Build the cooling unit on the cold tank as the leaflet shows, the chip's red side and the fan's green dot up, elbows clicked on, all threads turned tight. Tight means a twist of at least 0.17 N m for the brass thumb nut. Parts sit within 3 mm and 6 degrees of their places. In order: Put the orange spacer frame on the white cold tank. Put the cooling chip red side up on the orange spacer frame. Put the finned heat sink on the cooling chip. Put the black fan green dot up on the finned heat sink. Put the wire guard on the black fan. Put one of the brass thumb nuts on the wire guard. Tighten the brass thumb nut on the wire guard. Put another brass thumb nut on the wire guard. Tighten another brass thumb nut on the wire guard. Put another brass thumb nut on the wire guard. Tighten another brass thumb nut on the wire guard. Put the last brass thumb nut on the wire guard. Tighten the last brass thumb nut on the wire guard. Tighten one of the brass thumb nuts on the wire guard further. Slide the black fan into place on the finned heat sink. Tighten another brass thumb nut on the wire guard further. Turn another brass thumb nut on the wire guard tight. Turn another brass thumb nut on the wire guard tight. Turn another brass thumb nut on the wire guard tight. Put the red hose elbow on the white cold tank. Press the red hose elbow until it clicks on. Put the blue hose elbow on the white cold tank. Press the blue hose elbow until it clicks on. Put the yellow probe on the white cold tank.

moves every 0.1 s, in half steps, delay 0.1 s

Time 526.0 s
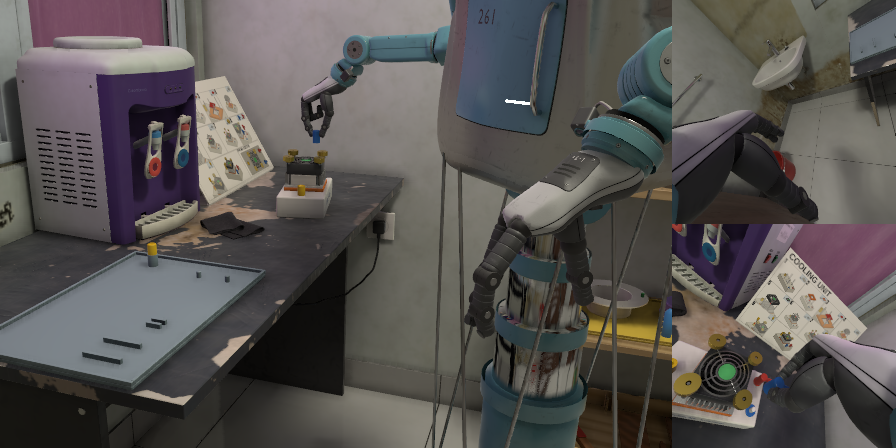C518 R490571655500600499408500540004t517533624i516560626m507545563e572512608 L546560386500600500590500544096t515512623i521394624m504394625e640511390

R514566515
R507556507500498500500
R502544503
R500526500
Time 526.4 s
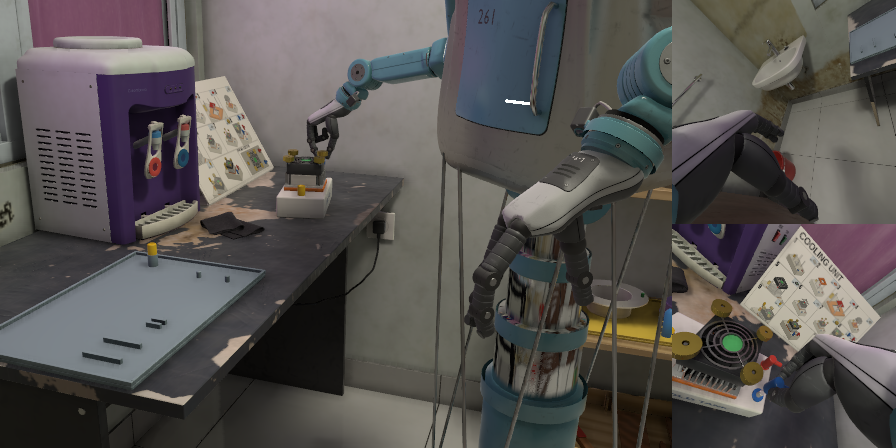C518 R493585658500600499408500538004t517533624i516560626m507545563e569516607 L546560386500600500590500544096t515512623i521394624m504394625e640511390

hold
hold
hold
hold
R501500502500490500500
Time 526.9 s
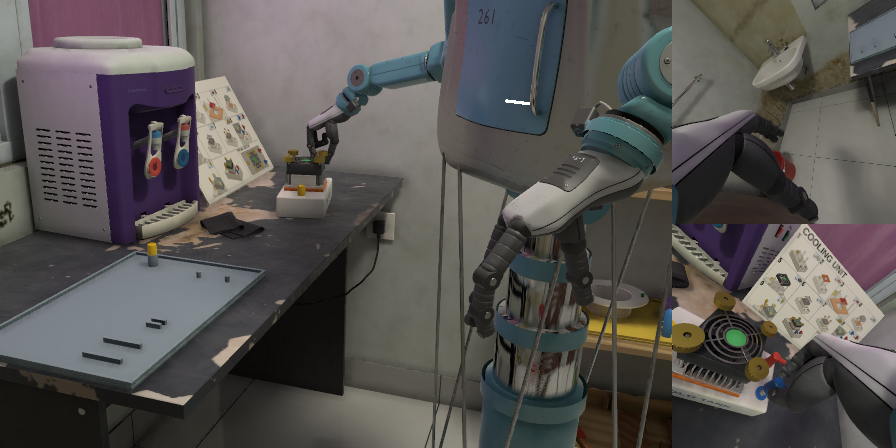C518 R493587658500600500408500538004t517533624i516560626m507545563e567517606 L546560385500600500590500544096t515512623i521394624m504394625e640511390

R501500502500484500500
R501500502
R498500501501496502500
hold
